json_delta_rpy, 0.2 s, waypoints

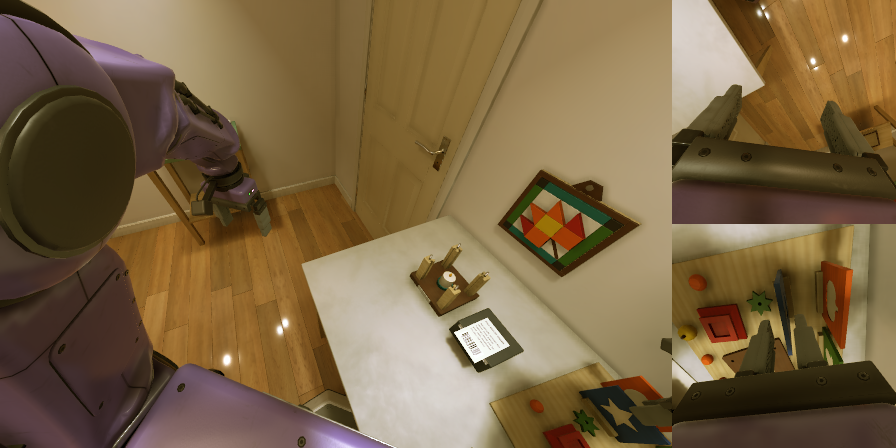R 337 -569 129, 0 0 -100, 54 -84 0, 26. L 400 331 329, 0 0 -100, 0 100 0, 94. Base. Camera 125 24 714, 65 20 -74, 30 -95 0

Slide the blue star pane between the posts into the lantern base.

{"right": {"position": {"x": 0.3, "y": -0.1, "z": -23.4}, "rotation": {"roll": 0.0, "pitch": -0.1, "yaw": -0.7}}, "left": {"position": {"x": 0.5, "y": -0.7, "z": 0.0}}}
